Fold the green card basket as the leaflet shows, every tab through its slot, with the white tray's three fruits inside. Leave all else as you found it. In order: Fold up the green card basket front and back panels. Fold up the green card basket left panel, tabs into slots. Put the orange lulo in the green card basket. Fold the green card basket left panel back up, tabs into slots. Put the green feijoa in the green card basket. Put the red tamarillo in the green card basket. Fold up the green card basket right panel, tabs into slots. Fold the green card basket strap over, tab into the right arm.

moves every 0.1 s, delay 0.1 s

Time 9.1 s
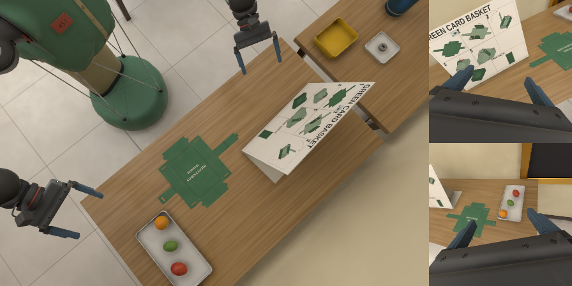C581 R417669224572559463455499411110e251637237 L541686343538556426410539483110e501735479

R500478501e505483496 L500478501e500480498
R500478501e505484495 L499479502e500481498
R499478502e505484495 L499479502e500481498
R499477502e504484496 L500478501e500480497
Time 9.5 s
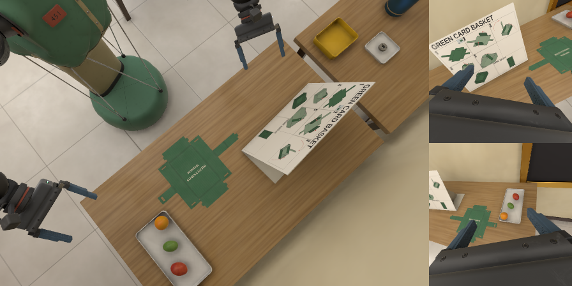C581 R417660224572559463455499411110e251628237 L541676343538556426410539483110e501725479

R499478501e505483495 L500478501e500480497
R500478501e505483495 L499478501e500480498
R500476502e505483495 L499477502e500479498
R499476502e505483496 L500477502e500480497
